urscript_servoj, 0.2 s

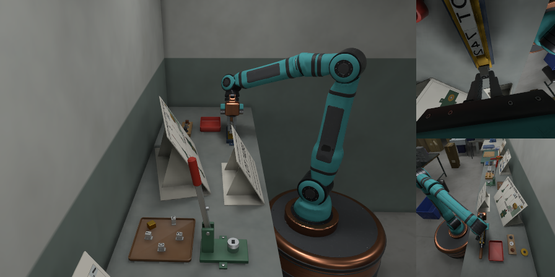R joints 36 -9 122 24 84 -128, 451 -173 70, 3 47 -88, -100 7 0, 16. Base. Camera 599 1356 795, -2 -89 -45, -100 3 -1
servoj([0.6276, -0.1636, 2.1224, 0.4146, 1.4735, -2.2338])
rq_move(218)
set_base([0.000, 0.000, 0.0000])

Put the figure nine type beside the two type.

servoj([0.6308, -0.1615, 2.1361, 0.4171, 1.4569, -2.2453])
rq_move(234)
set_base([0.000, 0.000, 0.0001])
